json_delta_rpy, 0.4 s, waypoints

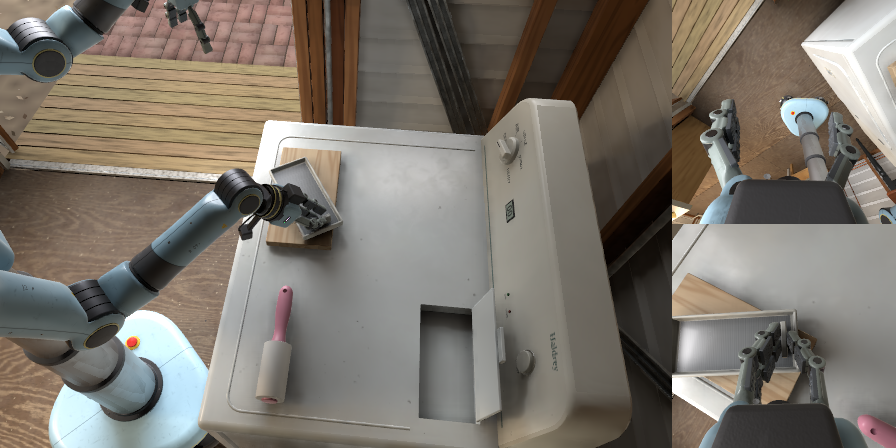R 579 -253 56, 61 -17 -78, -26 -97 1, 8. L 614 241 189, 0 0 -100, 0 -100 0, 104. Camera 244 -720 977, 33 40 -86, 77 -64 0

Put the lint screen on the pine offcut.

{"right": {"position": {"x": 0.2, "y": -0.1, "z": -6.1}, "rotation": {"roll": 0.0, "pitch": 0.0, "yaw": -0.2}, "grip": 0.00}, "left": {"position": {"x": 0.2, "y": 0.0, "z": 0.1}}}
